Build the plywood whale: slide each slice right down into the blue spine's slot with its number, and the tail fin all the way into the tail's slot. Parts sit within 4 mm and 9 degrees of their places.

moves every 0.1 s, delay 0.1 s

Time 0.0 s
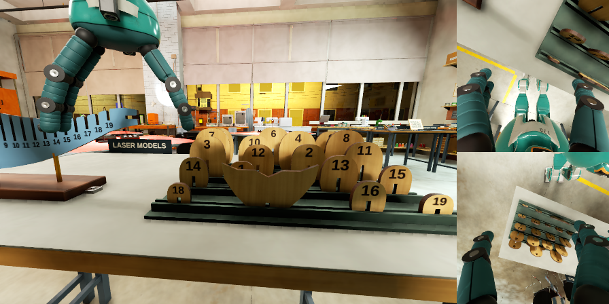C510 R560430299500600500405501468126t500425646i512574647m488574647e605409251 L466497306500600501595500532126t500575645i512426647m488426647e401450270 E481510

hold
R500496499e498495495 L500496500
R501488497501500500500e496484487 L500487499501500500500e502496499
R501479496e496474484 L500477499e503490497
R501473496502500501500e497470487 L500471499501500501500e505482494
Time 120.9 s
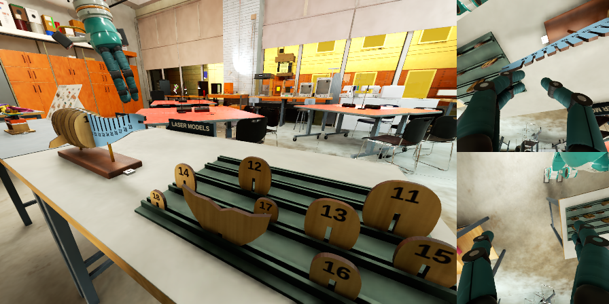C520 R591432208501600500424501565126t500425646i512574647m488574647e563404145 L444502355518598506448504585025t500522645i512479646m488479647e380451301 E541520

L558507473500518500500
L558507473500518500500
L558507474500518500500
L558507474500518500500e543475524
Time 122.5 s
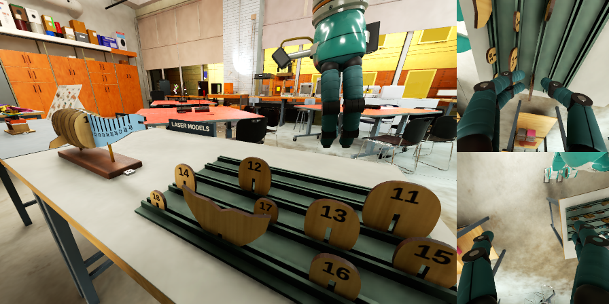C520 R591433208501600500424501565126t500425646i512574647m488574647e563404145 L544514309512599490542504590025t500522645i512479646m488479647e470433321 E541520

L540508482501507499500
L527507488
L515507493500502500500
L506506498
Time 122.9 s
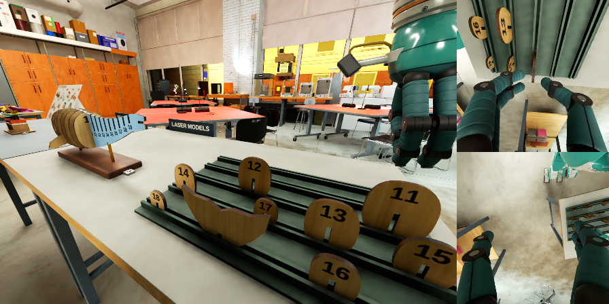C520 R591433208501600500424501565126t500425646i512574647m488574647e563404145 L559518302511599490550503586025t500522645i512479646m488479647e482438317 E541520

L502504500
hold
hold
hold
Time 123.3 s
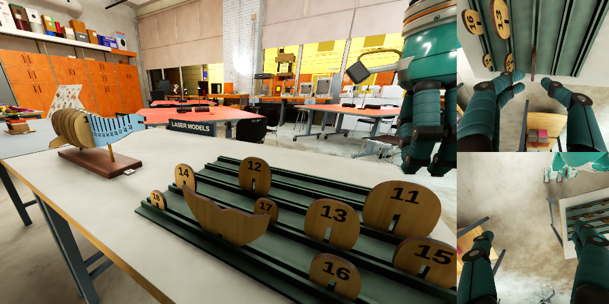C520 R591433208501600500424501565126t500425646i512574647m488574647e563404145 L560519301511599490551503586025t500522645i512479646m488479647e483438316 E541520

L499509500500500499500t500496500i500504500m500505500
L499518499500501499500
L499520499500501499500m500505500
L501516500t500496501i500504501m500505500
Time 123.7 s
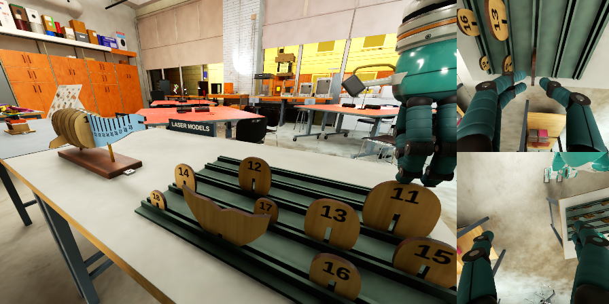C520 R591433208501600500424501565126t500425646i512574647m488574647e563404145 L560525301512599489552503586018t500518645i512483646m488483647e484441317 E541520

L500511500t500496501i500504501m500505500
L500507500t500496500i500504500m500505500
L500503500t500495500i500506500m500505500
L500502500t500494500i500506500m500505500
